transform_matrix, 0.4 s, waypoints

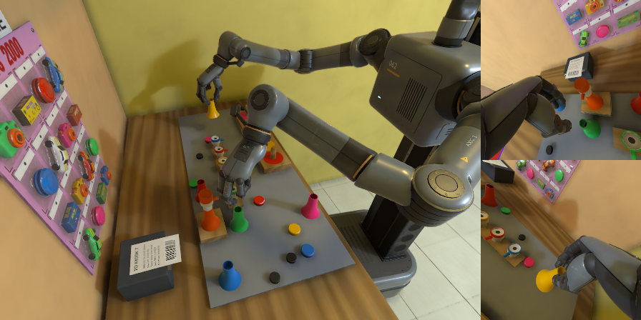R 683 -314 155, 0 0 -100, 96 28 0, 15, tips 17 31 123, 25 62 124, 6 64 125, -13 40 60. L 658 198 166, 0 0 -100, -71 -70 0, 35, tips 17 -21 124, 26 -72 125, 6 -73 124, -13 -40 67. Base. Camera 701 616 626, -10 -75 -65, -99 16 -3
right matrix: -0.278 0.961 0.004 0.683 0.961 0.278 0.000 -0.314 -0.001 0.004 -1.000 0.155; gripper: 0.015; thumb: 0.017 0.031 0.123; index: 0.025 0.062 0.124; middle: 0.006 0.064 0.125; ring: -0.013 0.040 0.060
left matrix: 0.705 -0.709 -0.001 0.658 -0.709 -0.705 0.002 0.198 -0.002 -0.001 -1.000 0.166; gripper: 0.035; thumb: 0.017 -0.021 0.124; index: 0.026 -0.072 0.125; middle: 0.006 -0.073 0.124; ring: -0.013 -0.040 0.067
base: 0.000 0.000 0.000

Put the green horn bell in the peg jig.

right matrix: -0.540 0.841 -0.002 0.613 0.841 0.540 0.006 -0.244 0.006 0.002 -1.000 0.173; gripper: 0.000; thumb: 0.018 0.048 0.117; index: 0.025 0.055 0.122; middle: 0.006 0.053 0.120; ring: -0.013 0.042 0.056
left matrix: 0.764 -0.645 -0.001 0.654 -0.645 -0.764 0.002 0.182 -0.002 -0.001 -1.000 0.132; index: 0.025 -0.072 0.125; middle: 0.006 -0.073 0.125; ring: -0.013 -0.040 0.066
